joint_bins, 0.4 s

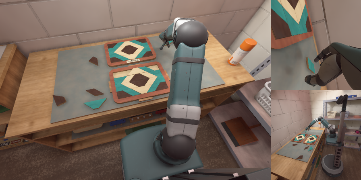R joints 19 45 81 5 -43, 744 -245 105, 16 -49 -86, 97 25 4, 31, tips 15 15 124, 15 78 126, 6 44 74. Torso joints 620. Base. Head -13 57. Camera 8 158 712, 53 -12 -84, -22 -98 0

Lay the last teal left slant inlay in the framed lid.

132 187 37 147 88 81 128 128 128 128 128 128 128 128 128 128 128 128 128 128 128
